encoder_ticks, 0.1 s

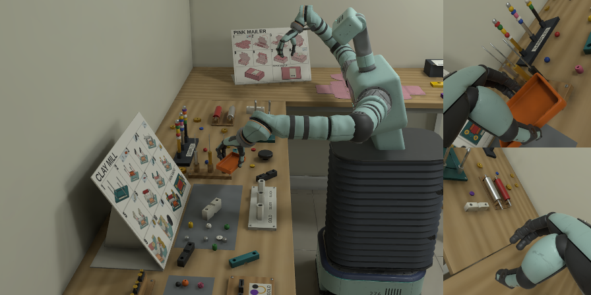R joints 9 94 53 118 145 -112 50, 400 -359 227, -1 0 -100, 91 42 0, 39, tips 12 13 104, 20 65 105, 6 65 105. L joints 64 96 -44 74 146 -67 -19, 594 482 93, 9 -15 -98, -88 45 -15, 51, tips 12 -8 105, 20 -71 106, 5 -71 105. Torso joints 128. Base. Camera 474 1831 783, 10 -90 -43, -99 -10 -2
2153,3112,2656,3386,3696,774,2615,39,12,13,104,20,65,105,6,65,105,2774,3138,1546,2885,3713,1289,1831,51,12,-8,105,20,-71,106,5,-71,105,128,0,0,2048

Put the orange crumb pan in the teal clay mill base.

2153,3112,2655,3386,3696,775,2614,39,12,13,104,20,65,105,6,65,105,2855,3158,1553,2895,3681,1205,1953,35,13,-31,102,19,-59,105,5,-58,103,128,0,0,2048
